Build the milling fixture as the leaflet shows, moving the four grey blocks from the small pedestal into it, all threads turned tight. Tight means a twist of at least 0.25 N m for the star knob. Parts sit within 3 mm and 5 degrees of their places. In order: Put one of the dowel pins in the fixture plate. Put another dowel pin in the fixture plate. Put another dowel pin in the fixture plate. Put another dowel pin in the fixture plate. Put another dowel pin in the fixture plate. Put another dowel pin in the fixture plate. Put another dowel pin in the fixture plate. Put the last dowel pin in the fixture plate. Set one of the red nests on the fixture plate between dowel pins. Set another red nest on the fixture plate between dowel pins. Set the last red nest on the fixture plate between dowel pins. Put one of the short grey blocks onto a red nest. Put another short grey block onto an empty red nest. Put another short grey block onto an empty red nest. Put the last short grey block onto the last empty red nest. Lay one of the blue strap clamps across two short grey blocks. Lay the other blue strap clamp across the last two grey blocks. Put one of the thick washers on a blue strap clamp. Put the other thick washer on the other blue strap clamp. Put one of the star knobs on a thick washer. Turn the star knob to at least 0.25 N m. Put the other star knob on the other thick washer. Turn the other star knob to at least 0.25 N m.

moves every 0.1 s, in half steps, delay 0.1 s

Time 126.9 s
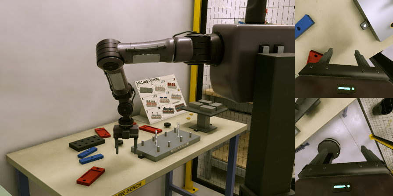C514 R660598657500600500595500531110e706510603 L474646563501600501600499496072e470526505

L409512438498532500500
L418516444498528500500
L428518452500524502500
L444518462500520502500
L460516471500516500500
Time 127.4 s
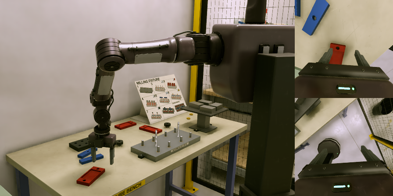C514 R660598657500600500595500531110e706510603 L450651548500600500595500468072e471526501

L474512482500510500500
L484508489500506502500
hold
hold
hold
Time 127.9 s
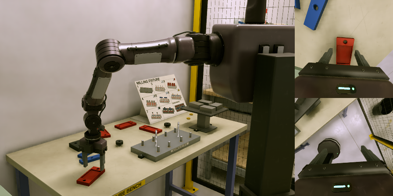C514 R660598657500600500595500531110e706510603 L446653545500600500593500463072e471526502

hold
hold
L504498499
hold
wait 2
L504510497500498500500
